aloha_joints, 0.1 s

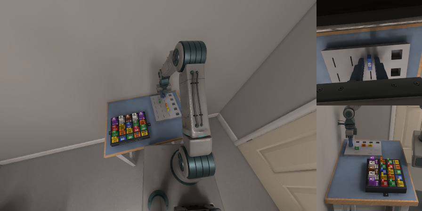R joints -4 43 6 99 -7 38 3, 586 78 34, 0 0 -100, 19 -98 0, 23. Torso joints 508. Camera -3 147 710, 59 -3 -81, -5 -100 0
[-0.069, 0.753, 0.106, 1.730, -0.116, 0.665, 0.050, 0.21, 0.508]

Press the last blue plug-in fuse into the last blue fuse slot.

[-0.069, 0.753, 0.106, 1.729, -0.115, 0.665, 0.050, 0.21, 0.508]
